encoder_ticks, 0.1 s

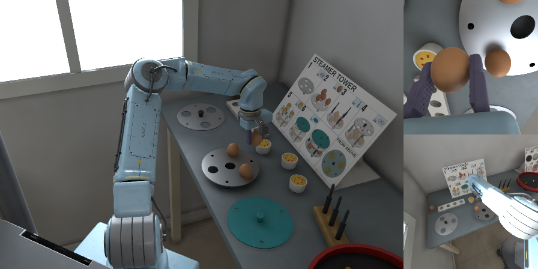R joints -30 59 -70 91 -107 -83 100, 600 -96 100, -6 -13 -99, -83 55 -2, 41. Torso joints 514. Base. Camera -368 -338 862, 73 31 -60, 41 -91 2
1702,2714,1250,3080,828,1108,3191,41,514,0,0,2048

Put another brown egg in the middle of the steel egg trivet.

1625,2706,1211,3174,833,1121,3268,37,514,0,0,2048
